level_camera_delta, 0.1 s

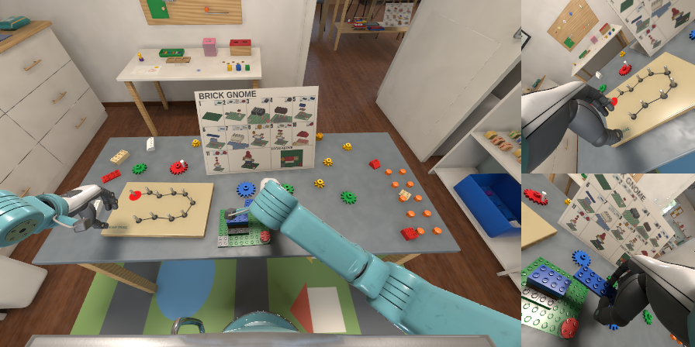R 20 519 292, 1 100 0, 10 0 100, 16, tips 17 25 106, 18 67 108, 7 44 63. L -400 490 250, 0 100 -1, 14 -1 -99, 38, tips 15 -20 124, 24 -73 125, 6 -73 125. Base. Head 0 52. Camera 633, 0 78 62, 100 0 0

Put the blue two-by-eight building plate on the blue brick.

R448503494500486501485t500504498i501494498m500500500 L500500500500500500501t500500500i500500500m500500500 B500500500
